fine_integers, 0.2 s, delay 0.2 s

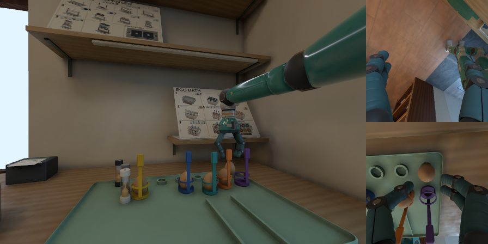R 466 -652 99, -4 1 -100, -53 -85 1, 47, tips 0 -33 145, 12 32 146, -12 32 146. L 246 470 242, 0 0 -100, 0 -100 0, 126, tips 0 75 145, 12 -74 147, -12 -74 147. Base. Head -46 0. Camera 167 -65 230, 70 -72 0, -72 -70 0
46578,-65247,9934,-30187,8644,664,4724,0,-3258,14540,1151,3175,14646,-1151,3178,14645,24561,47045,24235,31404,-5,50,12610,0,7513,14545,1152,-7403,14656,-1152,-7404,14656,0,0,0,-8017,5

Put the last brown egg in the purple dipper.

46785,-65162,6776,-30184,8647,663,4765,0,-3285,14544,1152,3161,14646,-1151,3250,14645,24561,47039,24235,31404,-6,47,12610,0,7514,14544,1152,-7403,14656,-1151,-7403,14656,12,14,0,-8014,5
